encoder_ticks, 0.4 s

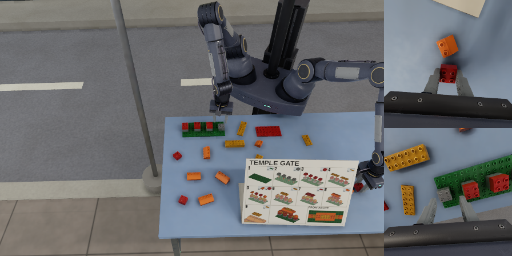R joints -14 39 -1 123 -41 30 32, 362 -122 77, 0 0 -100, 33 -94 0, 45. L joints 52 42 5 82 -24 43 -83, 383 575 28, 1 1 -100, -77 -64 -1, 31. Torso joints 516. Base. Camera 1269 245 1185, -55 -33 -77, -49 87 -2
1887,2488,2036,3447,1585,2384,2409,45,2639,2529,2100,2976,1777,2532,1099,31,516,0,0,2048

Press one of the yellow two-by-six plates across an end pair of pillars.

1669,2585,1987,3473,1614,2296,2682,45,2536,2444,1997,3230,1780,2374,1376,0,516,0,0,2048
